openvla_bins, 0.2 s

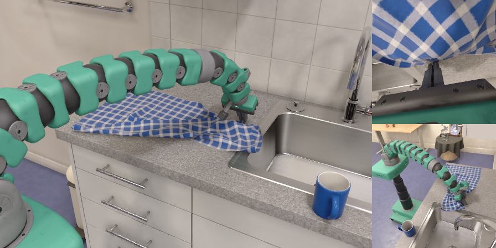R 200 -23 1376, 25 51 82, -88 -24 42, 2. Camera 713, -1 -86 -51

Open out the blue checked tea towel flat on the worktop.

122 117 106 130 123 122 6
